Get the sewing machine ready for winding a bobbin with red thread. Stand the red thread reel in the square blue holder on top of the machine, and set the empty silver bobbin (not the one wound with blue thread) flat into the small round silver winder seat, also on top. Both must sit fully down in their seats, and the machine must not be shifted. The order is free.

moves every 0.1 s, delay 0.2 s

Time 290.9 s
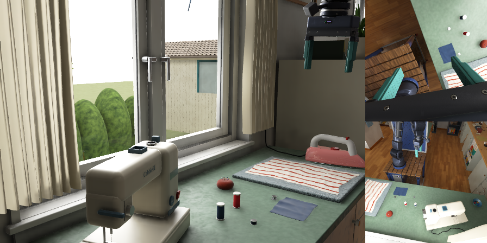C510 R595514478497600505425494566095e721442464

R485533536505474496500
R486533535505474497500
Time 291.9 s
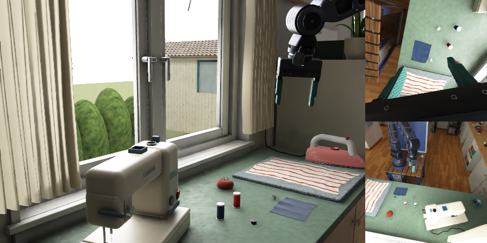C510 R584540503497598518400496505081e702436498

R487537529506474500497
R487537527506474501500
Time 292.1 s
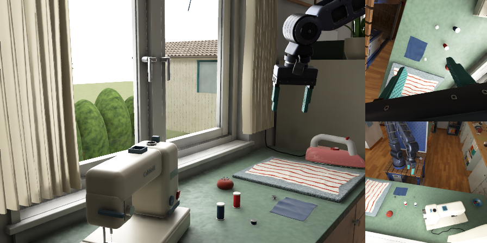C510 R582545507495598520400497491078e699437504

R488538527506474501497
R487538526506474502500
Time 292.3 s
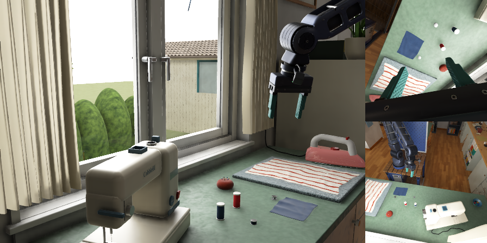C510 R580549510493597522402497481075e697437507

R488539526506474502497e481507537
R487539526506475502500
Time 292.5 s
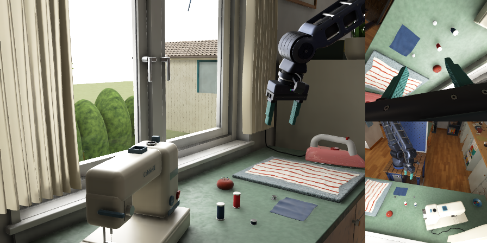C510 R578557515488596524406497465072e693438515

R487540526506475503497
R487540525506474503500
